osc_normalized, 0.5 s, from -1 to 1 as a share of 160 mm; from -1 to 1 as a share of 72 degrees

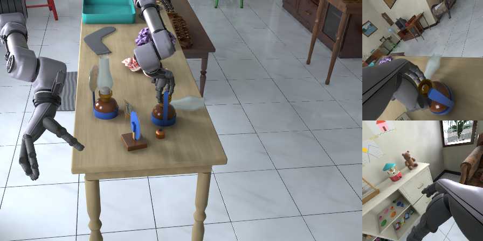R 521 -189 266, 70 36 -62, 32 -93 -17, 96, tips 15 -12 123, 26 105 124, 5 106 125, -16 106 122, -40 102 103. L 62 266 103, 0 0 -100, 62 -78 0, 43, tips 15 -18 124, 23 -77 125, 5 -75 125, -12 -42 56, -28 -39 51. Base. Camera 1334 -275 889, -76 37 -54, 40 91 6

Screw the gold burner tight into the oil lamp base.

[0.000, 0.000, 0.000, 0.000, 0.000, 0.000, -1.00, 0.000, 0.000, 0.000, 0.000, 0.000, 0.000, 0.000, 0.000, 0.000, 0.000, 0.000, 0.000, 0.000, 0.000, 0.000, -0.004, 0.016, -0.033, 0.004, 0.000, -0.532, 0.41, 0.000, 0.000, 0.000, 0.000, 0.000, 0.000, 0.000, 0.000, 0.000, 0.000, 0.000, 0.000, 0.000, 0.000, 0.000, 0.000, 0.000, 0.000]
